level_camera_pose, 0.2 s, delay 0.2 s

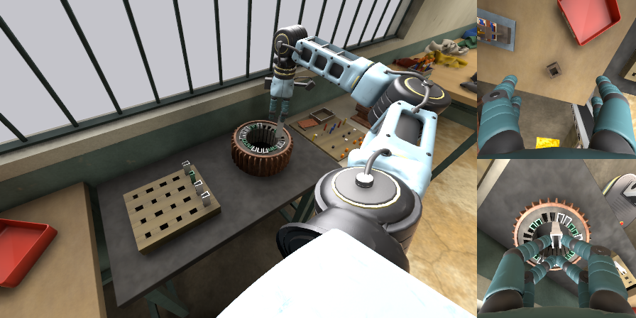R 129 380 561, -1 100 -3, -17 -3 -99, 10, tips 18 -13 130, 19 13 130, -19 5 131, -19 -6 131. L -539 305 -2, 0 100 0, 66 0 75, 112, tips 19 66 131, 19 -66 131, -19 -66 131, -19 66 131. Base. Head -49 46. Camera 593, 0 72 69, 100 0 0
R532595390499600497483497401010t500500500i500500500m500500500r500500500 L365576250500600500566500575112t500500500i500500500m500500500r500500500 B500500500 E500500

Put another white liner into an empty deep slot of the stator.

R536598392499600497480497402000t500508497i500488495m500486492r500514493 E501500
